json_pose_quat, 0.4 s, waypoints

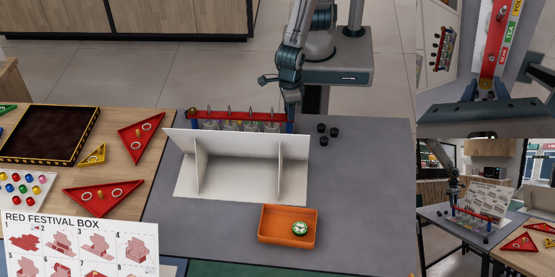R 456 -69 120, -1 0 -100, -96 -30 1, 39. Base. Camera 1677 2 1202, -69 -20 -69, -19 98 -10
{"arm": {"position": [0.456, -0.069, 0.120], "rotation": [0.004, 0.805, -0.593, -0.002], "gripper": 0.039}, "base": [0.000, 0.000, 0.000]}

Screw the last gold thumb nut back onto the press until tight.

{"arm": {"rotation": [0.000, 0.989, -0.149, -0.005]}, "base": [0.000, 0.000, -0.001]}
